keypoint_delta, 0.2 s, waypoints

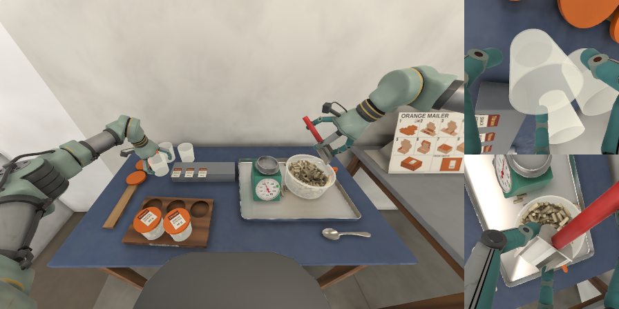R 299 320 427, -37 89 27, 68 7 73, 88, tips 0 -11 147, 67 40 145, -53 42 145. L -363 514 552, 5 96 27, -78 -14 61, 97, tips 0 56 146, 49 -28 147, -49 -28 146. Base. Head 0 40. Camera 1368, 0 65 76, 100 0 0

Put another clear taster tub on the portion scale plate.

R500500499510500512491498490t500522486i499490502m505479502 L502504499495499503502500498t500500500i500500500m499500500 B500499500 E500500
